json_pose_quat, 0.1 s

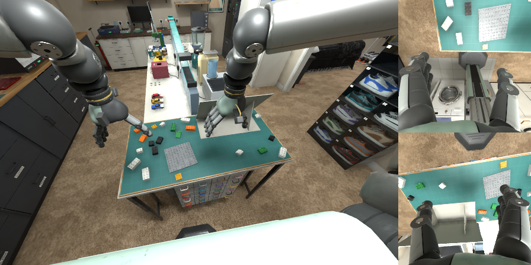R 457 -167 325, 0 0 -100, 0 100 0, 126, tips 0 -75 145, 23 74 147, 0 74 147, -23 74 147. L 449 189 349, 0 0 -100, 0 -100 0, 126, tips 0 76 145, 23 -74 147, 0 -74 147, -23 -74 147. Base. Camera 131 -13 696, 64 -10 -76, -15 -99 0
{"right": {"position": [0.457, -0.167, 0.325], "rotation": [0.002, 0.000, -1.000, 0.000], "gripper": 0.126, "thumb": [0.000, -0.075, 0.145], "index": [0.023, 0.074, 0.147], "middle": [0.000, 0.074, 0.147], "ring": [-0.023, 0.074, 0.147]}, "left": {"position": [0.449, 0.189, 0.349], "rotation": [0.000, -1.000, -0.001, 0.002], "gripper": 0.126, "thumb": [0.000, 0.076, 0.145], "index": [0.023, -0.074, 0.147], "middle": [0.000, -0.074, 0.147], "ring": [-0.023, -0.074, 0.147]}, "base": [0.000, 0.000, 0.000]}

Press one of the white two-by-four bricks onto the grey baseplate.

{"right": {"position": [0.456, -0.166, 0.326]}, "left": {"position": [0.448, 0.190, 0.350]}, "base": [0.044, -0.016, 0.019]}
